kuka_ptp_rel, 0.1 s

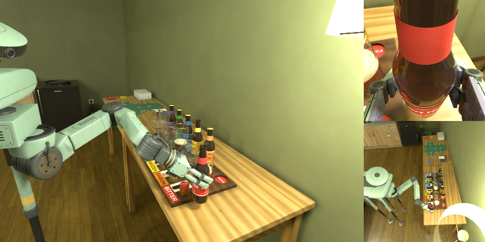R joints -50 102 87 128 133 73 -85, 788 -116 145, 82 -7 -57, -9 -100 0, 57. Torso joints 595. Base. Camera 504 -740 602, 28 90 -33, 96 -29 2

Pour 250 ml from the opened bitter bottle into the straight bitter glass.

PTP_REL {A1 2.06, A2 -0.12, A3 0.95, A4 -3.50, A5 0.25, A6 0.28, A7 -0.26}
GRIP(48.2)
